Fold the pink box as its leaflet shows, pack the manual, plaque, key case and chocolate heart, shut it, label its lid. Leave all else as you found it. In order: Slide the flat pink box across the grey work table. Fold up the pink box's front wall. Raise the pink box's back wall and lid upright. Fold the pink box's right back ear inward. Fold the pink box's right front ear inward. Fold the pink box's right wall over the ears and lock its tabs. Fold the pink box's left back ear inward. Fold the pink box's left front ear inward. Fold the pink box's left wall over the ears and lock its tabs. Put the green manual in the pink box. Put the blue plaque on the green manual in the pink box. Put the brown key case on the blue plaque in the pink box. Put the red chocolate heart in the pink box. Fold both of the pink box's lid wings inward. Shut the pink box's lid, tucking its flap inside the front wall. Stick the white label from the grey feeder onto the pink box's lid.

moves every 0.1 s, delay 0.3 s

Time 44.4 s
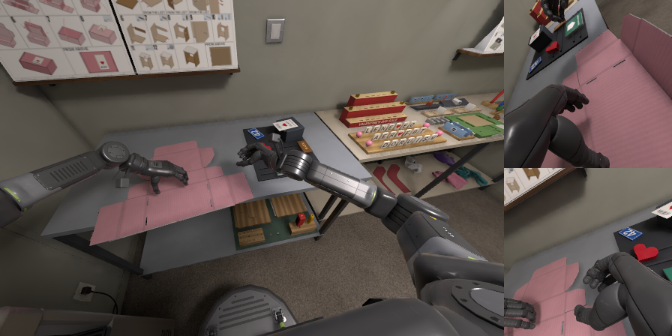C547 R489605364415552508508499600036t515521624i521572625m504573625r487573621l472575609e598594301 L423631354500600500410500457090t515506624i521401626m504401626r488400622l472400605e379560276 E488544

R469505455514494486500e474515504
R470505455514494486500e470517504
R470505455515494486500e467517504
R469505455515494486500e463516504
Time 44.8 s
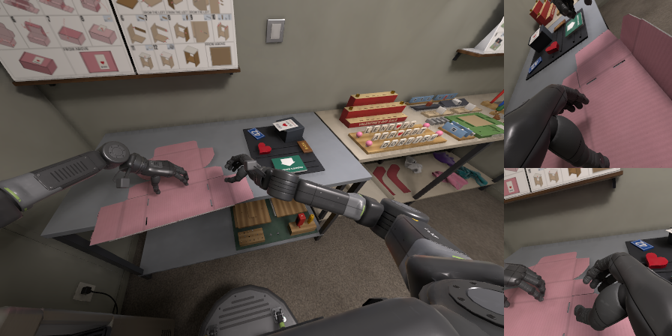C547 R478608347426566513498479598036t515521624i521572625m504573625r487572621l472575609e590600302 L424631355500600500410500457090t515506624i521401626m504401626r488400622l472400605e380560276 E488544

R469505455515494486500e459514504
R470506455514494486500e457513502
R470508457513495487500e455513500
R470511462511496489500e457512497
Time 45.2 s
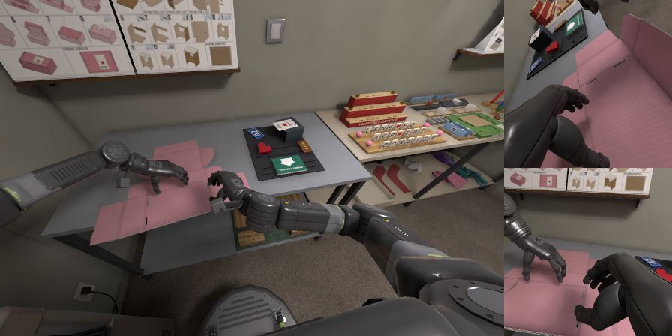C547 R466610330438576522485461591036t515521624i521572625m504573625r487572621l472575609e576606303 L424631355500600500410500457090t515506624i521401626m504401626r488400622l472400605e380560276 E488544

R473519476507497493500e467510494
R478525491e480508493
R485527503
R490526509
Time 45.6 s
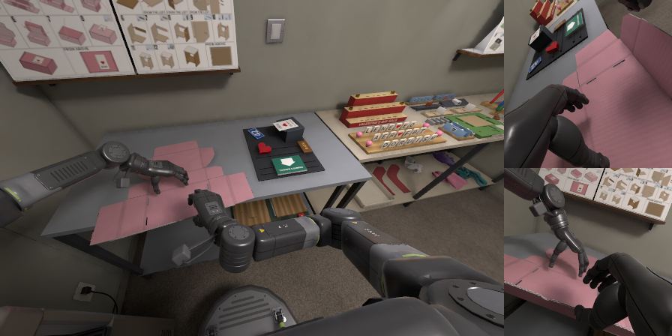C547 R454615317449580530473451583037t515521624i521572625m504573625r487572621l472575609e560611303 L424631355500600500410500457090t515506624i521401626m504401626r488400622l472400605e380560276 E488544

R493525512
R494523511
R496514506
R499505502
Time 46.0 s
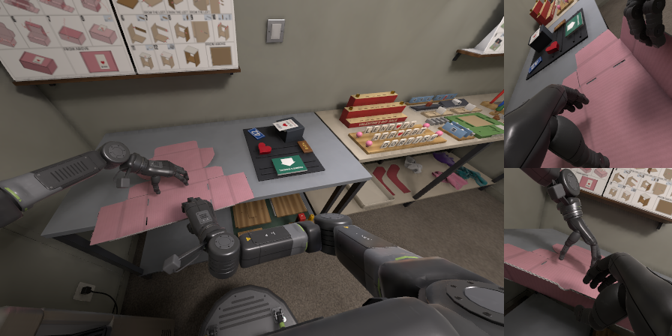C547 R449626320449580530472451583037t515521624i521572625m504573625r487572621l472575609e558613300 L424631355500600500410500457090t515506624i521401626m504401626r488400622l472400605e380560276 E488544

hold
hold
hold
hold
